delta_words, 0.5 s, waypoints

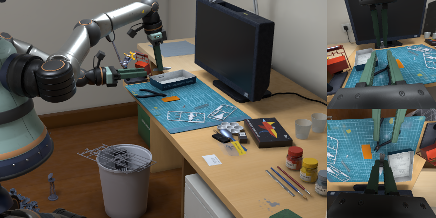R -10 667 1883, 17 98 5, -27 0 96, 10. L -74 684 1868, 96 1 27, 27 0 -96, 26. Camera 780, 0 41 91, 100 0 0

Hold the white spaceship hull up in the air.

R right 0 tipaway 0 close 3 L right 29 up 1 away 4 tipright 1
